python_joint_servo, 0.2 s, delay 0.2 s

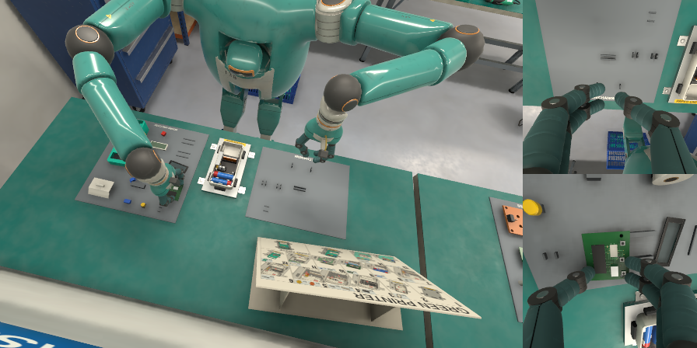R joints 104 41 -96 68 -71 77 45, 551 -122 22, -17 0 -99, -99 0 17, 38, tips 0 -28 146, 12 27 147, -12 27 147. L joints 105 86 -79 122 -77 84 -31, 411 262 168, 0 0 -100, 0 -100 0, 12, tips 0 15 146, 12 -14 147, -12 -14 147. Torso joints 441. Base. Camera 815 156 761, -46 -3 -89, -21 98 8
right.servo_j([1.820, 0.707, -1.673, 1.184, -1.247, 1.339, 0.792])
right.gripper.move(0.038)
right.move_thumb(0.000, -0.028, 0.146)
right.move_index(0.012, 0.027, 0.147)
right.move_middle(-0.012, 0.027, 0.147)
left.servo_j([1.841, 1.505, -1.380, 2.125, -1.341, 1.467, -0.548])
left.gripper.move(0.012)
left.move_thumb(0.000, 0.015, 0.146)
left.move_index(0.012, -0.014, 0.147)
left.move_middle(-0.012, -0.014, 0.147)
torso.move(0.441)
base.move(0.000, 0.000, 0.000)

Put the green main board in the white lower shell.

right.servo_j([1.829, 0.714, -1.671, 1.195, -1.242, 1.349, 0.796])
right.gripper.move(0.023)
right.move_thumb(0.000, -0.022, 0.144)
right.move_index(0.012, 0.023, 0.146)
right.move_middle(-0.012, 0.023, 0.146)
left.servo_j([1.842, 1.506, -1.380, 2.125, -1.340, 1.467, -0.548])
left.move_thumb(0.000, 0.015, 0.145)
